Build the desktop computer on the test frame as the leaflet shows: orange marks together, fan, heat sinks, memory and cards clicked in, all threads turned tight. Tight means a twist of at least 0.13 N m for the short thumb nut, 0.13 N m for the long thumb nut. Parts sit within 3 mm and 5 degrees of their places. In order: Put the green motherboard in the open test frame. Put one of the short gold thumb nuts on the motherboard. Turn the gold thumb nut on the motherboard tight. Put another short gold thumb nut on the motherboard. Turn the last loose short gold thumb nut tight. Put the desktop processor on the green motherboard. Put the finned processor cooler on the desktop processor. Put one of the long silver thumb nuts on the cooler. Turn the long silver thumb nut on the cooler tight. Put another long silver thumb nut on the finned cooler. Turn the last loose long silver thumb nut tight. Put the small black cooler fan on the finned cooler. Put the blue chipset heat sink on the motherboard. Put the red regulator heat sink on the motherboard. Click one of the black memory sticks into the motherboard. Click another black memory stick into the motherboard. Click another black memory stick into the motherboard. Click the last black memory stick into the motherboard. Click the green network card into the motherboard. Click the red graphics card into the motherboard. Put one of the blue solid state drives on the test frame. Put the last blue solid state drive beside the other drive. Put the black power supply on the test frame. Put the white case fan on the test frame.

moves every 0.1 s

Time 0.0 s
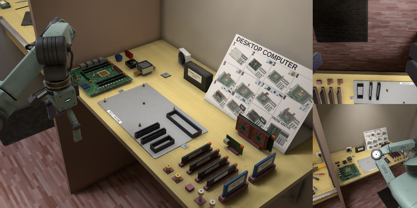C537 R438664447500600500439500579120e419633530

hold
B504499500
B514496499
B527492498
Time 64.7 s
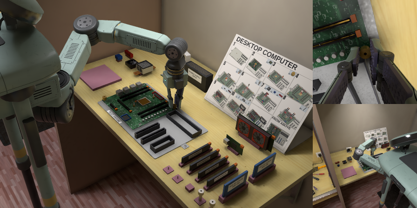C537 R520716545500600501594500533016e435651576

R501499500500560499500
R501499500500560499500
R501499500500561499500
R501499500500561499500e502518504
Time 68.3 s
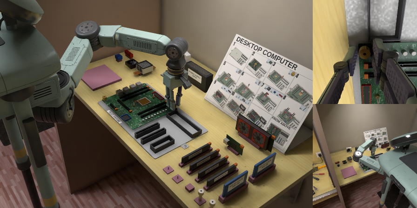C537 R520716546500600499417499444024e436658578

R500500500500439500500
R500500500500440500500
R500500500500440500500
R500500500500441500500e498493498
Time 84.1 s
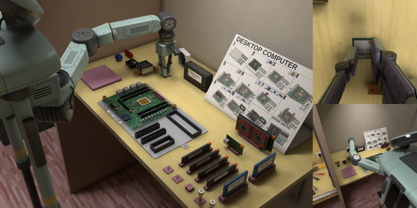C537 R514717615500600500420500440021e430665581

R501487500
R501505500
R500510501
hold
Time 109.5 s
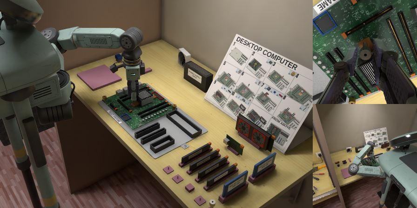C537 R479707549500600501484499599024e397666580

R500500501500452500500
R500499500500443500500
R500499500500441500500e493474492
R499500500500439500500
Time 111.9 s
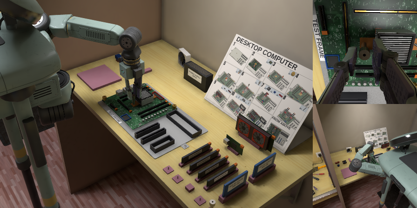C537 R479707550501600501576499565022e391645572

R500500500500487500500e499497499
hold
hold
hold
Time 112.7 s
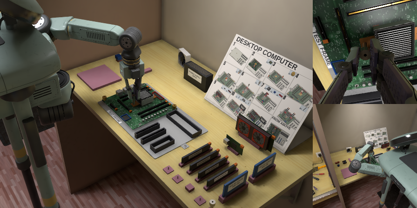C537 R479707550500600500596499529016e392649574

R501500500500562499500e504531511
R501500500500560499500
R501500500500560500500
R501500500500561500500e504509503
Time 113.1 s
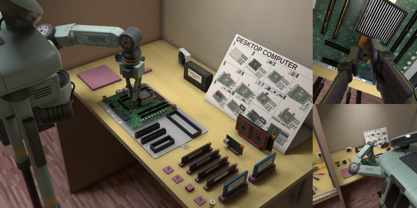C537 R479707550500600500583500444016e394661578

R501500500499561500500e501505502
R500500500499561500500e500500500
R500500500500561500500e499496499
R500500499500560499500e500498499
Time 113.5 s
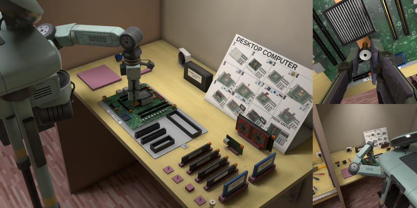C537 R479707550500600499507499400016e394660578

R500500499499561500500e501499500
R500500500500560500500e502502501
R500500500500560500500e501496499
R500500500500561500500
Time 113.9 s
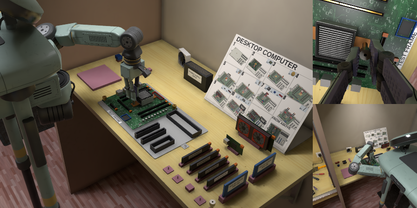C537 R479707550499600499426499433016e395660578

R499500500500561500500e501498499
R499500500500560500500e500497499
R499500500500560500500e500494498
R499500500500560501500e502501501
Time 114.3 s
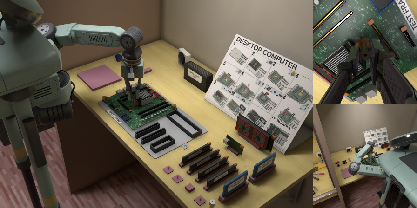C537 R479707550499600500400499504016e395660578

R499500500500561500500e501498499
R499500501501561500500e501502500
R500500501501560500500e500500500
R500500501500560500500e502505501
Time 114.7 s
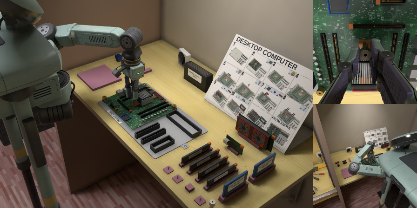C537 R479707549500600501450499587016e395660578

R500500501500556500510
R500500501501536500508
R500500501501513500500
hold
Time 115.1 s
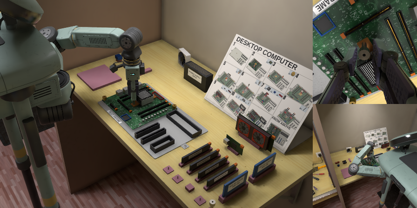C537 R479707550500600501492499600024e396664579

hold
hold
R500500500500475500500
R500500500500450500500
R500499500500441500500
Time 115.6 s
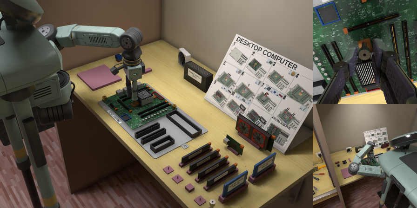C537 R479707550499600501457498590024e395660578

R500500500500440500500
R500500500499440500500e494473490
R500500500500440499500
R500499500500440499500e497489495
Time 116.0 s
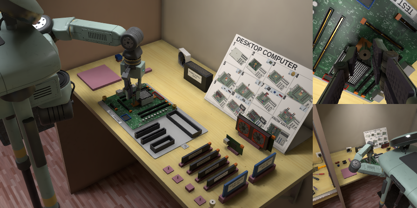C537 R479707550499600501403499523024e393649574

R500500500500439500500e498497499
R500500500499441500500e499501500
R500500500500440500500e499503501
R500500500500440500500e498501500
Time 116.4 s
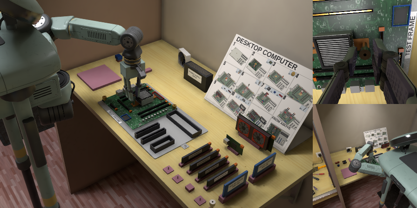C537 R479707550499600499421499439024e393649574

R500500500500439500500e499502500
R500500500500441500500e498498499
R500500500500440500500e498500500
R500500500500440500500e498501500
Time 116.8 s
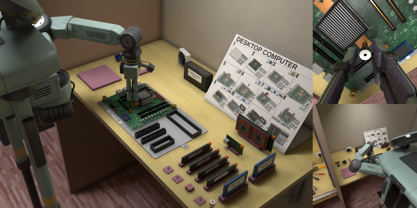C537 R479707550500600499498499400024e392648574

R500500500500439500500e498500499
R500500500500439500500e499501500
R500500500500439500500e500496498
R500500500500439500500e499500500
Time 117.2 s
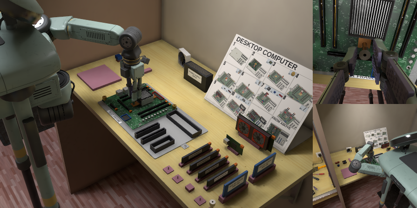C537 R479707550501600499578499437024e391648573

R500500500500440500500e500505502
R500500500500440500500e500500500
R500500500500440500500e501500500
R500500500500440500500e500494498
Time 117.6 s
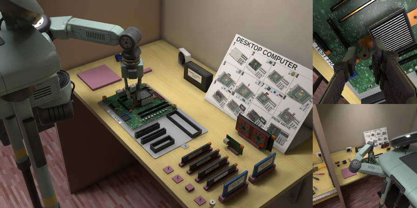C537 R479707550501600501598499522024e391649574

R500500500500445500487
R500500500500465500500
hold
hold
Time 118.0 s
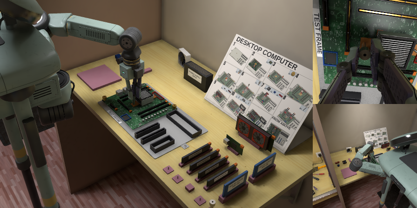C537 R479707549500600501573499568016e391643571

R501500501500500500500
hold
R501500501500504499500
R501500501500525499500
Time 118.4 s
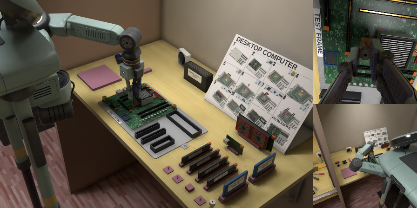C537 R479707549500600501573499568016e391644571

R501500501500548500500e501526512
R501500501500559500500
R501500500500561499500
R501500500500561499500
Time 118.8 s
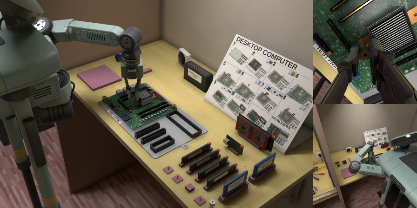C537 R479707550501600500600499496016e393654576

R501500500500561499500e506530509
R501500500500563499500e504517505
R501500500500562500500e502508503
R501500500500562500500e500498500
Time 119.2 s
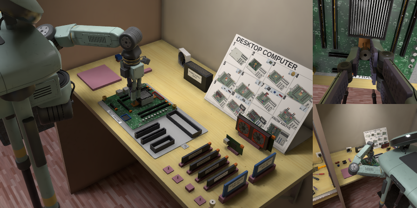C537 R479707550500600500558499419016e395662578

R500500500499560500500e502501500
R500500500499560500500e499499500
R500500499500561500500e501499500
R500500499500560500500e500498500
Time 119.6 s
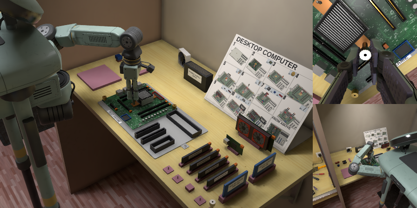C537 R479707550500600499473499404016e395661578

R500500500500560500500e500495499
R500500500500561500500e500498500
R499500500500561500500e501498499
R499500500500560500500e501501500
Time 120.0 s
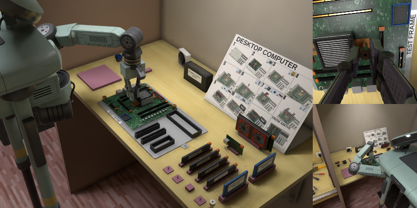C537 R479707550499600500408499461016e395660578

R499500500500561500500e500495498
R499500500500560500500e501501500
R499500500500561500500e500498499
R499500501500560500500e501502500
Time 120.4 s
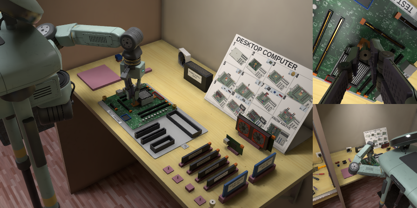C537 R479707549499600500412499548016e395659578

R500500501501560500500e499500500
R500500501501559500500e501504501
R500500501501557500510
R500500501501535500508
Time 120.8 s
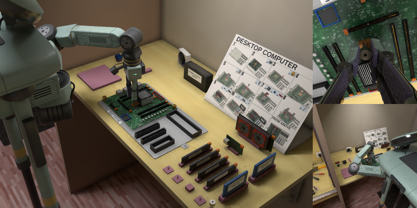C537 R479707549500600501481499598016e395663579

R500500501500512500500
hold
R500500500500496500500
R500500500500475500500
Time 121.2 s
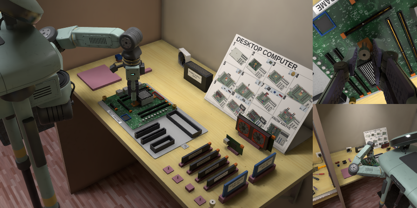C537 R479707550500600501489499599024e396664579

R500500499500452500500
R500499500500442500500e494473492
R500500500500441500500
R500500500500440500500
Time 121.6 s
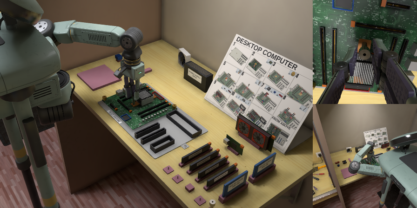C537 R479707550499600501423499563024e394654576

R500500500500439500500
R500499500500439500500e496489496
R500500500499439500500e500501500
R500500500499440500500e498501500
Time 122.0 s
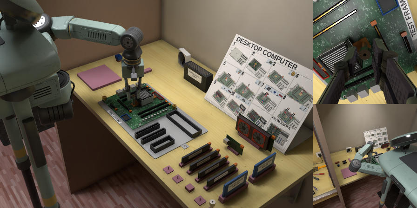C537 R479707550499600500402499478024e393648574

R500500500500440500500e499503501
R500500500501439500500e498499499
R500501500500440500500e498501500
R500500500500439500500e498501500
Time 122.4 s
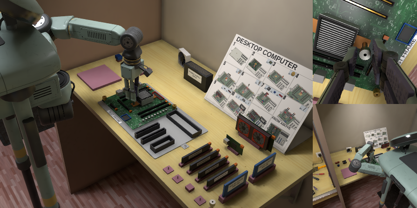C537 R479707550499600499446499416024e392648574

R500500500500439500500e498501500
R500500500500440500500e498501500
R500500500500440500500e499501500
R500500500500440500500e499502500
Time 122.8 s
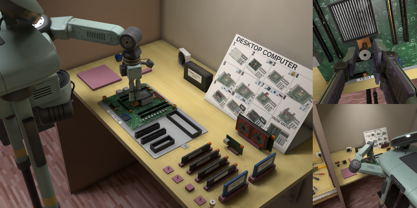C537 R479707550500600499543499410024e392649574

R500500500500441500500e499497498
R500500500500439500500e499497499
R500500500500439500500e500503502
R500500500500440500500e500500500
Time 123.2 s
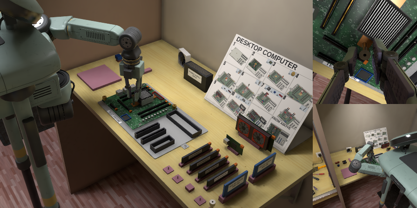C537 R479707550501600500597499477024e391649574

R500500500500440500500e500500500
R500500500500439500500e501491496
R500500500500443500487
R500500500500465500500
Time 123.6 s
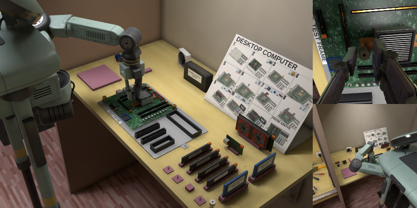C537 R479707550501600501580499560024e391644572

R500499500500488500500
hold
hold
hold
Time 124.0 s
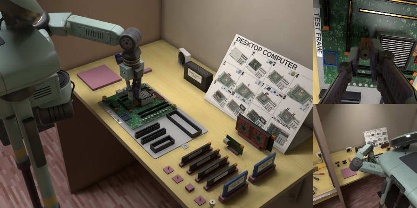C537 R479707549500600501573499569016e391642571

hold
hold
R501499501500525499500
R501499501500550499500e501528512
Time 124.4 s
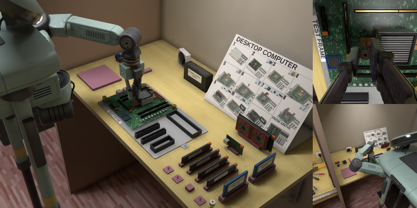C537 R479707549501600500587499549016e391644572

R501499501500560500500
R501499500500561500500
R501499500500561499500
R501499500500561499500
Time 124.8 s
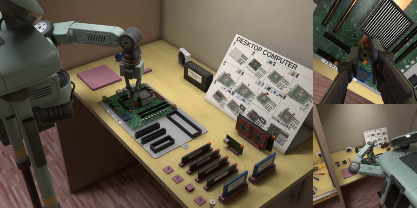C537 R479707550500600500593500462016e393656577

R501500500500560499500e504520506
R501500500499560499500e502511503
R501500500499561500500e501499500
R500500500500562500500e501503501
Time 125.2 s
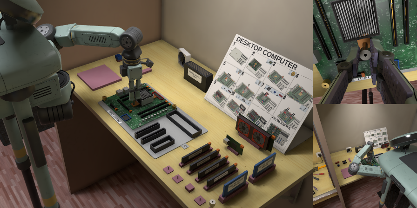C537 R479707550500600499539499408016e394661578

R500500500500560499500e499501500
R500500499500561500500e500501501
R500500499500560500500e501495499
R500500500500560500500e502500500
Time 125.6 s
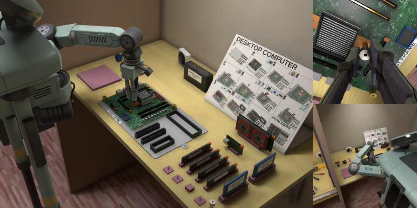C537 R479708550500600499443499418016e395661578

R500500500500560500500e500499500
R500500500500561500500e500499500
R499500500500560500500e500497499
R499500500500560500500e501501500
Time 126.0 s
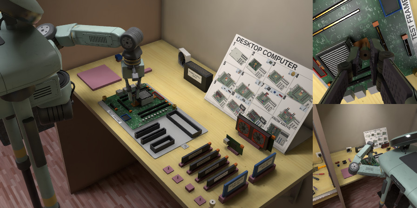C537 R479708550499600500400499494016e395660578

R499500500500559500500e501498499
R499500500500560500500e501501500
R499500500501561500500e500498499
R500500501501560500500e500501500
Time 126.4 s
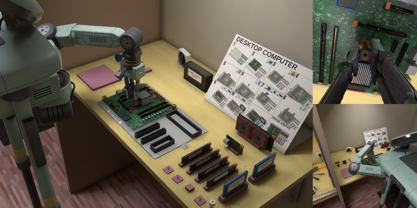C537 R479708549500600501424499565016e395660578

R500500501500561500500e500501500
R500500501500557500510
R500500501501536500508
R500500501501513500500
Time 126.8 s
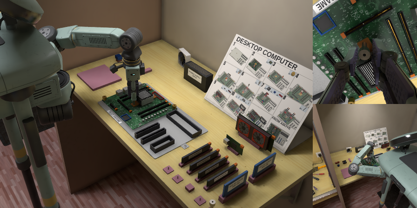C537 R479708550500600501491499600024e395663579

hold
R500499499500496500500e499495499
R500500500500475500500e497485496
R500500500500453500500
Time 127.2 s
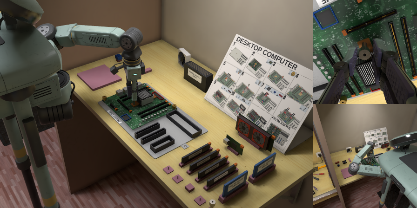C537 R479708550500600502467498595024e395660578

R500500500499442500500
R500500500499439500500
R500500500500439500500
R500499500500440500500e497485494
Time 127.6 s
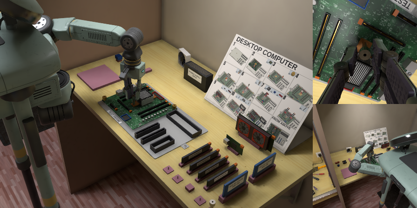C537 R479707550499600501406499534024e393650575

R500499500500439500500e498493497
R500500500500440500500e499500500
R500501500500440500500e499503501
R500500500500439500500e498501500
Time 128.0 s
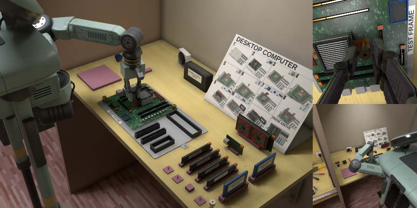C537 R479707550499600500409499458024e393649574

R500500500500439500500e497498499
R500500500500439500500e497498499
R500500500500441500500e498504501
R500500500500441500500e498502500
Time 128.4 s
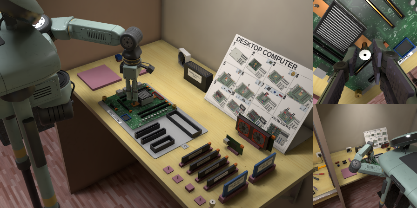C537 R479707550500600499488499401024e392649574

R500500500500441500500e498500500
R500500500500440500500e499501500
R500500500500439500500e498498499
R500500500500440500500e499501500
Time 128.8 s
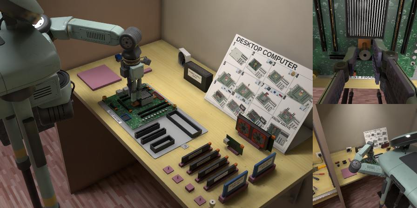C537 R479707550501600499570499428024e392649574

R500500500500440500500e499498499
R500500500500439500500e500500500
R500500500500440500500e500500500
R500500500500440500500e500497499
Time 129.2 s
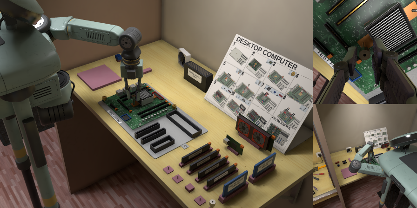C537 R479708550501600500599499510024e391649574

R500500500500439500500e499490496
R500500500500444500486e500496499
R500500500500465500500
R500500500500487500500
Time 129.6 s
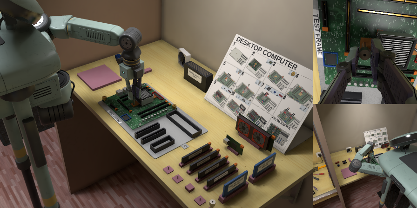C537 R479707549501600501573499568016e392647573

hold
hold
hold
R501500501500500500494
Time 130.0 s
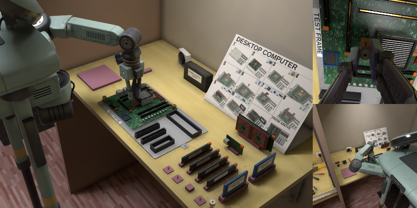C537 R479708549500600501573499569016e391646573

hold
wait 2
R501500501500523499500e501516506
R501500501500545499500
R501500501500554500500
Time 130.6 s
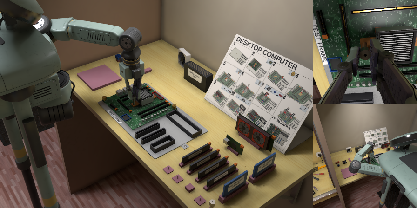C537 R479708550501600500590499543015e392652575

R501500500500555500500
R501500500500555499500
R501500500500555499500
R501500500500555499500e502508502
